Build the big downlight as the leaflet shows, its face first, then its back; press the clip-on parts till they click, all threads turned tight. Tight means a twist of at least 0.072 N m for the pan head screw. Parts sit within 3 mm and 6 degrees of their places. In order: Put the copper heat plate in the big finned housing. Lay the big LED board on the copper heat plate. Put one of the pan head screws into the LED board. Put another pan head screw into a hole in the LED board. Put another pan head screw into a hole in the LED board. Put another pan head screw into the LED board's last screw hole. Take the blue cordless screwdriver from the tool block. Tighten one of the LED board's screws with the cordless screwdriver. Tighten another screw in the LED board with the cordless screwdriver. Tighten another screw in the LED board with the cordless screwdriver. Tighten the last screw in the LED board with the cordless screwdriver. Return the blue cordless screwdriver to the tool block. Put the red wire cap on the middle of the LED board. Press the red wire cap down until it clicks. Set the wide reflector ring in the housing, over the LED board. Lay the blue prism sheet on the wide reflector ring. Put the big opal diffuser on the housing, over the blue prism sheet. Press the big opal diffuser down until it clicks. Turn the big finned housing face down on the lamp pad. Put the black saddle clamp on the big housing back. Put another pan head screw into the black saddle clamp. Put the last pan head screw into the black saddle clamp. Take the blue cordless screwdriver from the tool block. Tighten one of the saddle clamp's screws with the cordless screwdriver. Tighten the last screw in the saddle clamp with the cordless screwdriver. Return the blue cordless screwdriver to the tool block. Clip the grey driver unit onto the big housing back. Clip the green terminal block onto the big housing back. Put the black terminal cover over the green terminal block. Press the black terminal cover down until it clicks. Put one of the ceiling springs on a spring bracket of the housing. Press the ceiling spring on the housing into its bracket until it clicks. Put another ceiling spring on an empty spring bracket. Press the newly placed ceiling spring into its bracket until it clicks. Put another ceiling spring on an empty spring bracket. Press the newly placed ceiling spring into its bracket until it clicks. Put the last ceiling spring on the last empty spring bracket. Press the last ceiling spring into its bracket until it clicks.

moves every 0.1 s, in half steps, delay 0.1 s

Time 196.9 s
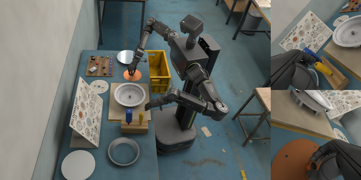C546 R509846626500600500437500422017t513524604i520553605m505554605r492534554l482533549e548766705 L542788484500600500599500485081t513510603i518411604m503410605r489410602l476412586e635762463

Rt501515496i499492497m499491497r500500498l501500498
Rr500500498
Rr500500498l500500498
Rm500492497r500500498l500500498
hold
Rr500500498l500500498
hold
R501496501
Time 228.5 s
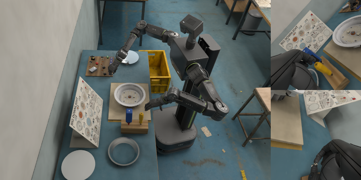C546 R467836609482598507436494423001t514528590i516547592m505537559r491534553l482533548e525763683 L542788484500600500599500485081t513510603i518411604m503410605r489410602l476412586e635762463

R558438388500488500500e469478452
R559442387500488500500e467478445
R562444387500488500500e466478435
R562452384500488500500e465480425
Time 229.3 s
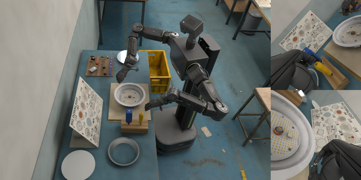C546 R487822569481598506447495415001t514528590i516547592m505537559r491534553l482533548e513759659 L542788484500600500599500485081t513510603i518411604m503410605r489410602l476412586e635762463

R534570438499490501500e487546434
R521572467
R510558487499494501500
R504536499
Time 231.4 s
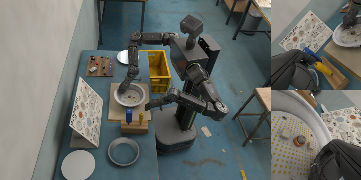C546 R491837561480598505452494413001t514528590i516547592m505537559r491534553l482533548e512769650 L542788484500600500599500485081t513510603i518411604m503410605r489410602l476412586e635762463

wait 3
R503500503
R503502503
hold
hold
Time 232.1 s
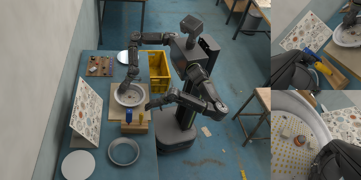C546 R491837561480598505452494413001t514528590i516547592m505537559r491534553l482533548e512769650 L542788484500600500599500485081t513510603i518411604m503410605r489410602l476412586e635762463

hold
R501502501
Rt501501500
R501502501i500499500
Rt500499500i500501500
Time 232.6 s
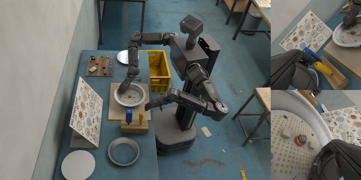C546 R491838561480598505452494413001t515528590i515547592m505537559r491534553l482533548e512769650 L542788484500600500599500485081t513510603i518411604m503410605r489410602l476412586e635762463

Ri500502500
Rt500498500i500503500
Rt500497500i500503500
hold
hold
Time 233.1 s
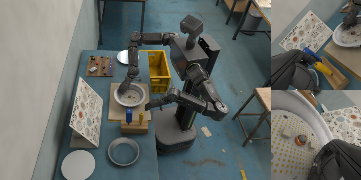C546 R491838561480598505452494413005t515526590i516550592m505537559r491534553l482533548e512770650 L542788484500600500599500485081t513510603i518411604m503410605r489410602l476412586e635762463

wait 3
R500496503
R500494503
R500488503i499503500m500500501r500500501l500500501
R501484501t500501500m500500502
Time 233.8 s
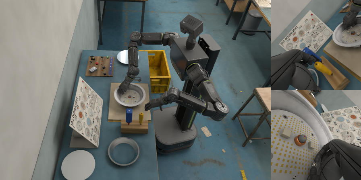C546 R491838561480598505452494413006t515524590i516550592m505537559r491534553l482533548e512769650 L542788484500600500599500485081t513510603i518411604m503410605r489410602l476412586e635762463

R503478503r500500502
R503476503m500500502l500500501
Rt500501500
R501490501r500499501
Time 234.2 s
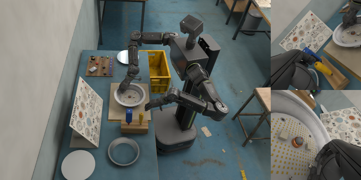C546 R491834561480598505452494413007t514525590i515553592m505537562r492534555l482533549e512767651 L542788484500600500599500485081t513510603i518411604m503410605r489410602l476412586e635762463

Rl501500501
hold
hold
R499480507500502500500t500499500i500501500
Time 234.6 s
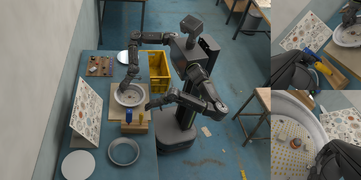C546 R491834561480598505452494413006t515526590i515553592m505536562r492533556l482533550e512767651 L542788484500600500599500485081t513510603i518411604m503410605r489410602l476412586e635762463

R496460516
R485442538500506500500e504458535
R473438564500508500500t500499500e511452557 Le499498499
R462450592500510500500e520458579
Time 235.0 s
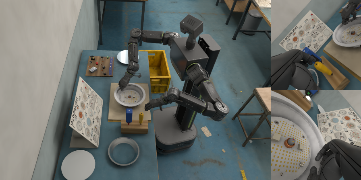C546 R489826566480598505449494414008t515525590i515554592m505537562r492533556l482533550e513761656 L542788484500600500599500485081t513510603i518411604m503410605r489410602l476412586e635762463

R454468609499510499500
R451486617499510499500
R448498620499510499500
R449510622500510500500
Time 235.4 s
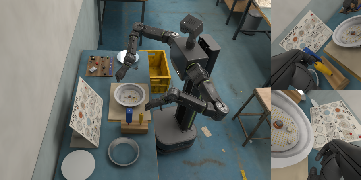C546 R480822584481598505444494417008t514525590i515554592m505537562r492533556l482533550e518758672 L542788484500600500599500485081t513510603i518411604m503410605r489410602l476412586e635762463

R448518623500510500500e541500572
R449526622500510500500e541498566
R448530620500510500500
R449536616500510500500
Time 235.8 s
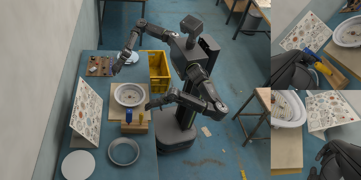C546 R472826605481598506440493420008t514525590i515554592m505537562r492533556l482533550e525759684 L542788484500600500599500485081t513510603i518411604m503410605r489410602l476412586e635762463

R449540616500510500500
R451546615500510500500
R452550613500510500500
R458554602500510500500
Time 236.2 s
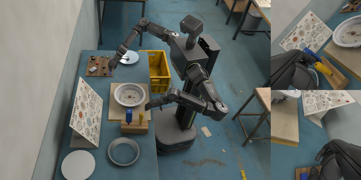C546 R463834624482598507435494424008t514525590i515554592m505537562r492533556l482533550e530761690 L542788484500600500599500485081t513510603i518411604m503410605r489410602l476412586e635762463

R463556588500508500500e504512504
R475550562499506501500e494510494
R483540540499506501500e491512492
R493526518
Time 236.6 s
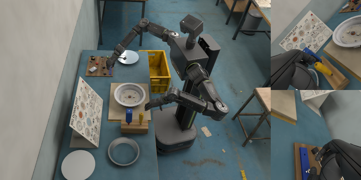C546 R458843636483598507432493427008t514525590i515554592m505537562r492533556l482533550e531763690 L542788484500600500599500485081t513510603i518411604m503410605r489410602l476412586e635762463

hold
hold
hold
hold
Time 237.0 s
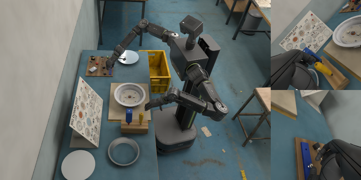C546 R457844637482598507432493427008t514525590i515554592m505537562r492533556l482533550e530764690 L542788484500600500599500485081t513510603i518411604m503410605r489410602l476412586e635763463

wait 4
R504506499
R506512500
R506516500
R504514501
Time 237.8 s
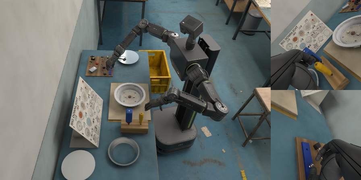C546 R458846637483598507432493427008t514525590i515554592m505537562r492533556l482533550e530765690 L542788484500600500599500485081t513510603i518411604m503410605r489410602l476412586e635763463

hold
hold
hold
hold
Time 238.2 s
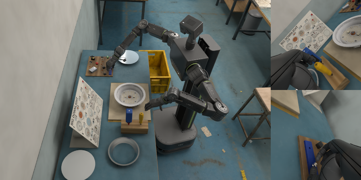C546 R458847637482598507432493427008t514525590i515554592m505537562r492533556l482533550e530765690 L542788484500600500599500485081t513510603i518411604m503410605r489410602l476412586e635763463

Rt500505500i500495500
hold
Ri501495500
Ri501495500
Ri501495500
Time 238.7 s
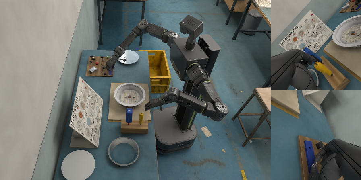C546 R458847637482598507432493427001t515529591i515549592m505537562r492533556l482533550e530765690 L542788484500600500599500485081t513510603i518411604m503410605r489410602l476412586e635763463

Rt500497500i500499499
Rt500499499i500499499m500500499r500500499l500500499
Rm500500498r500500498
Rt500503499i500497499l500500498
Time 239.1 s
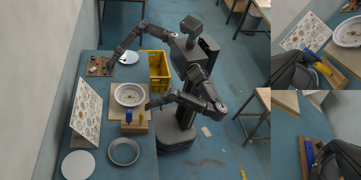C546 R458847637482598507432493427002t514527590i516547592m505537561r492533555l482533549e530765690 L542788484500600500599500485081t513510603i518411604m503410605r489410602l476412586e635763463

R503496500m500500498r500501498
R503494500
R501488501
R501486501
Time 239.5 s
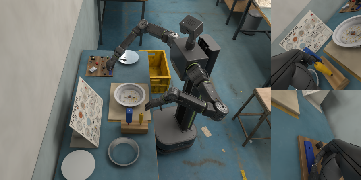C546 R458846637483598507432493427001t514528590i516546592m506537559r492534553l482533548e530765690 L542788484500600500599500485081t513510603i518411604m503410605r489410602l476412586e635763463

R501482501
R501484499
hold
hold
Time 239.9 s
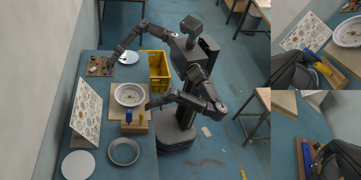C546 R458844637482598507432493427001t514528590i516546592m506537559r492534553l482533548e531764691 L542788484500600500599500485081t513510603i518411604m503410605r489410602l476412586e635763463

hold
hold
R506484489500484500500e500496500
R513468473503468500500e501496501
R523452443501456501500e497492497
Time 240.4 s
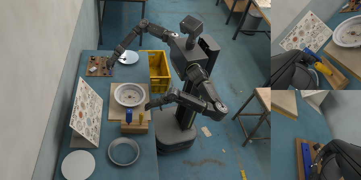C546 R458843636482598506435493424001t514528590i516546592m506537559r492534553l482533548e531764691 L542788484500600500599500485081t513510603i518411604m503410605r489410602l476412586e635762463

R534446415500452500500e486488486
R541446391500452500500
R545448378500452500500
R548454373500452500500
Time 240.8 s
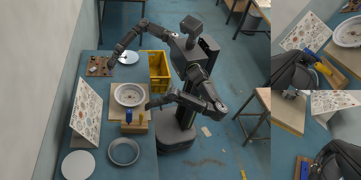C546 R463834621481598502458494410001t514528590i516546592m506537559r492534553l482533548e528761688 L542788484500600500599500485081t513510603i518411604m503410605r489410602l476412586e635763463

R549458371500452500500
R551464370500450500500e459498436
R551468370500450500500e456496428
R549472368500452500500
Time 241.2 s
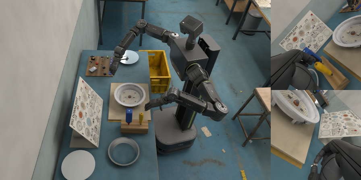C546 R471828599481598497485494401001t514528590i516546592m506537559r492534553l482533548e521760678 L542788484500600500599500485081t513510603i518411604m503410605r489410602l476412586e635762463

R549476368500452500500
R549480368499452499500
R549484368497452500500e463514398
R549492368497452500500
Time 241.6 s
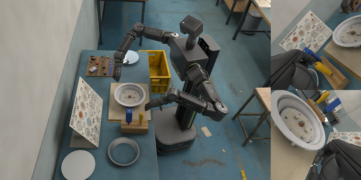C546 R479824576483598493513495401001t514528590i516546592m506537559r492534553l482533548e515762663 L542788484500600500599500485081t513510603i518411604m503410605r489410602l476412586e635763463

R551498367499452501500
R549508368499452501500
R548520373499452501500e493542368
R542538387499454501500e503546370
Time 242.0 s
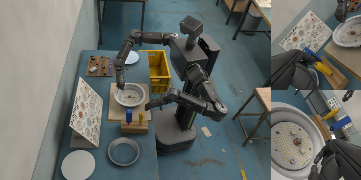C546 R487824553485598488541495409000t514529590i516545591m506537559r492534553l482533548e511767642 L542788484500600500599500485081t513510603i518411604m503410605r489410602l476412586e635763463

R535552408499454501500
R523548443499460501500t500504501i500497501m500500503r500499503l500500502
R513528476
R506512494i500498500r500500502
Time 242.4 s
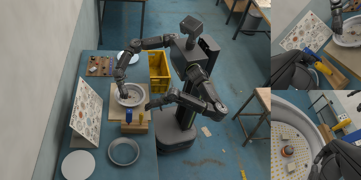C546 R492832538489598484563495422000t514531590i516544592m506536560r492534554l482533549e513775626 L542788484500600500599500485081t513510603i518411604m503410605r489410602l476412586e635763463

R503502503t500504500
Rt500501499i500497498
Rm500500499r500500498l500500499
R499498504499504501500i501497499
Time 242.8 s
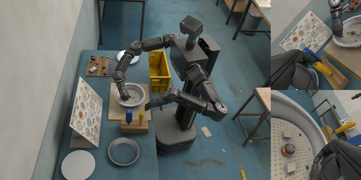C546 R492833538489598483564494424000t514533591i516543592m506536562r492534555l482533550e513775626 L542788484500600500599500485081t513510603i518411604m503410605r489410602l476412586e635763463

R492496511497516503500t501498500i500502500r500500499
R482496521494528506500t500494500i499509500m500500501r500500501l500500501
R472496534493536507500t500492500i498512500
R466500540492540509500
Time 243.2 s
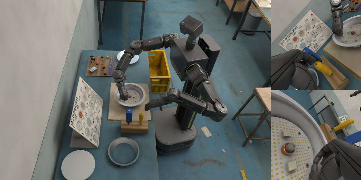C546 R490833540485597483556494418000t515529591i516547592m506536562r492534555l482533549e512774632 L542788484500600500599500485081t513510603i518411604m503410605r489410602l476412586e635763463

R475510531493540510500
R486514520493536510500e494478528
R497512508496524507500
hold
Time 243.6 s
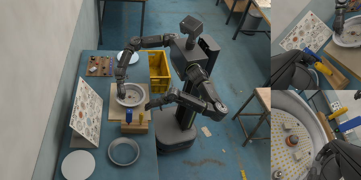C546 R486834544476596484537494407008t514524591i515554592m506536562r492534555l482533550e511771638 L542788484500600500599500485081t513510603i518411604m503410605r489410602l476412586e635763463

hold
R500498503
hold
hold
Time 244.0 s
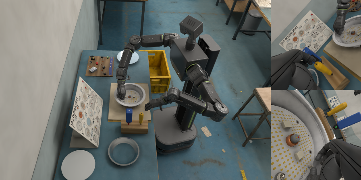C546 R485835545475595484534493406008t514524591i514555592m506536562r492534555l482533550e511770638 L542788484500600500599500485081t513510603i518411604m503410605r489410602l476412586e635763463

hold
hold
R501498504
hold
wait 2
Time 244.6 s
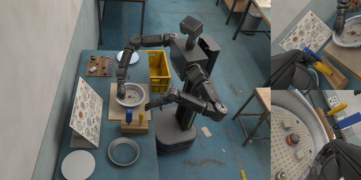C546 R485835545475595484534493406008t514524591i514555592m506536562r492534555l482533550e511770639 L542788484500600500599500485081t513510603i518411604m503410605r489410602l476412586e635763463

hold
R501502501
R501506501500498500500
R503510500500496500500
R504510501497494500500
R504508501
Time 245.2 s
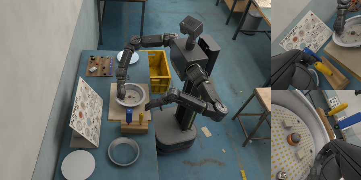C546 R485836545475596484536494407008t514524591i514555592m506536562r492534555l482533550e511772638 L542788484500600500599500485081t513510603i518411604m503410605r489410602l476412586e635763463

R503506503
R500504503500500500500
R500504503
R501504501
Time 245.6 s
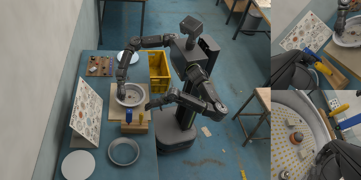C546 R486837545475595483537493407008t514524591i514555592m506536562r492534555l482533550e512773638 L542788484500600500599500485081t513510603i518411604m503410605r489410602l476412586e635763463

hold
R503502503
R501502504
hold
R501504501
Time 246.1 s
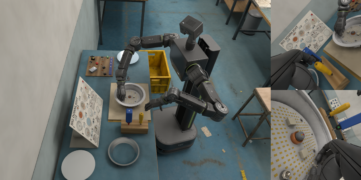C546 R486838545475595483537493407008t514525590i514555592m506536562r492534555l482533550e512773638 L542788484500600500599500485081t513510603i518411604m503410605r489410602l476412586e635763463

R501504501
R501498501
hold
Rt501499501
hold
hold
Rt501500501
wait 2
Rt500502501i500497500
Rt500504500i500495500
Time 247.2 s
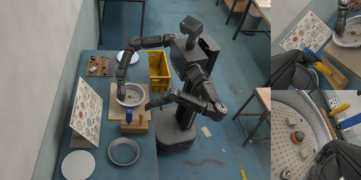C546 R486838545475595483537493407008t514525591i515554592m506536562r492534555l482533550e512773638 L542788484500600500599500485081t513510603i518411604m503410605r489410602l476412586e635763463

Ri501495500
Ri500495500
R501500501i500495500
Rt500501500i500495500
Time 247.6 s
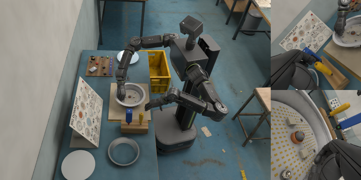C546 R486838545475595483537493407001t514529590i515548592m506536562r492534555l482533550e512773638 L542788484500600500599500485081t513510603i518411604m503410605r489410602l476412586e635763463

Rt500503500i501495500
Rt500504500i500496500
Rt500504500
Rt500499500i500499500
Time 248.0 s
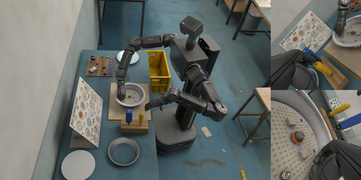C546 R486838544475595483537493407000t514531591i516544592m506536562r492534555l482533550e512773638 L542788484500600500599500485081t513510603i518411604m503410605r489410602l476412586e635763463

Rt501502498i501497498
Rt501503497i501496497m500500497r500500498l501500498
hold
Rt500504499r500500497
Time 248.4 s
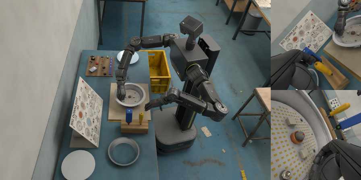C546 R486838544475595483537493407000t515531590i516544591m506537560r492534554l482533549e512773638 L542788484500600500599500485081t513510603i518411604m503410605r489410602l476412586e635763463

Rm500500497l500500498
Rt500502500i500497499r500500498
Rr500500498l500500498
Rr500501498
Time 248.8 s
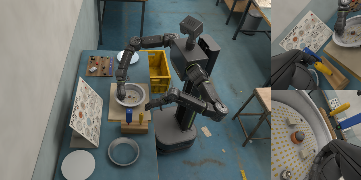C546 R486838545475595483537493407000t515531590i516544592m506537557r492534551l482533546e512773638 L542788484500600500599500485081t513510603i518411604m503410605r489410602l476412586e635763463

hold
R500496503
R500488503t501503499i501496498m500500499l500501499
R500480503t500502499
R501476501i500497498
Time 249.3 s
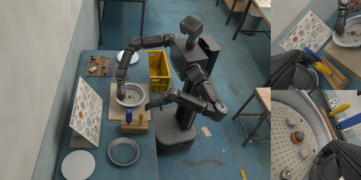C546 R485837545475595483537493407000t515531590i516543592m506537557r492535550l482534545e511773639 L542788484500600500599500485081t513510603i518411604m503410605r489410602l476412586e635763463

R501480501l500500501
R501486501m500500501
Rr500500501
hold
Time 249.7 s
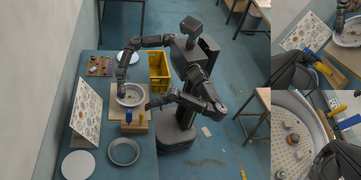C546 R485834545475595483537493407000t515531590i516543592m506536557r492535550l482534546e511771639 L542788484500600500599500485081t513510603i518411604m503410605r489410602l476412586e635763463

R503498503
hold
hold
R501492504500514500500
R501486507501530501500
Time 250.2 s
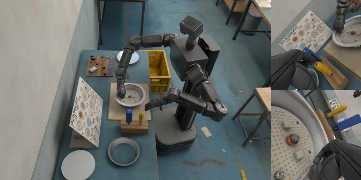C546 R485834545475595483535493407000t515531590i516543592m506536557r492535551l482534546e511771639 L542788484500600500599500485081t513510603i518411604m503410605r489410602l476412586e635763463

R500478517501542501500e496416499 Le496498501
R501476527500546500500e500398497
R501476538499546499500e503412503
R501478544499546499500i501497498e504448524
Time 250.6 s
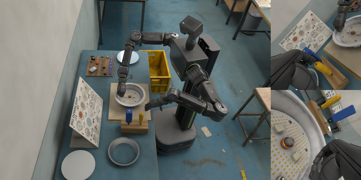C546 R485830548471595491511494401000t515531590i516543592m506536557r492535551l482534546e511756639 L542788484500600500599500485081t513510603i518411604m503410605r489410602l476412586e635763463

R500478545499548499500t500503499i501496498m500501499r500500499l501500499e503488542
R499480547500548500500t500504499i501496497
R497482545500548500500i501495497m500501498r500501498l500500498
R497484545500548500500
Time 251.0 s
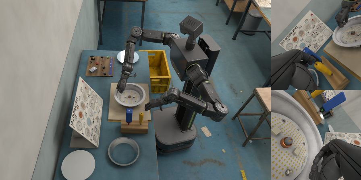C546 R485827556470595499484494402000t515532590i516543592m506537556r492535550l482534545e511755647 L542788484500600500599500485081t513510603i518411604m503410605r489410602l476412586e635763463

R494484545500548500500
R496486547499548501500m500500499
R494488548499548501500
R497492548499548501500
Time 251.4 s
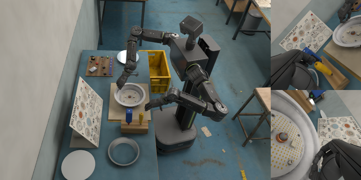C546 R484825564471595506457493410000t515532591i517543592m506538555r492536549l482534544e512758653 L542788484500600500599500485081t513510603i518411604m503410605r489410602l476412586e635763463

R497498545500548500500e501508510
R497502540500548500500e500506500
R497506528500548500500e497504486
R499508518501544501500e494500469
